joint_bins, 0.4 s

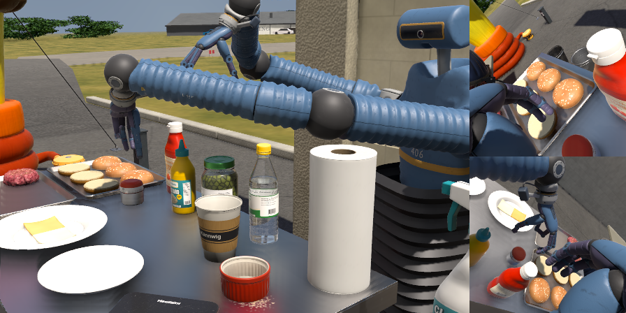R joints 117 35 -74 100 -103 98 -118, 728 -101 315, 0 0 -100, 100 0 0, 116, tips 15 -27 139, 23 111 142, 6 111 142, -11 111 137. L joints 108 4 -86 34 123 -82 -50, 960 -55 151, -9 -1 -100, -12 99 0, 95, tips 15 13 141, 24 -96 142, 6 -97 142, -8 -31 70. Torso joints 242. Camera 1075 1242 456, -28 -93 -25, -96 29 -2

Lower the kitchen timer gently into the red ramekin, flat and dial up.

128 128 128 128 128 128 128 255 128 128 128 128 128 128 128 128 128 128 128 128 117 109 135 94 124 117 95 209 128 128 128 128 128 128 128 128 128 128 128 128 128
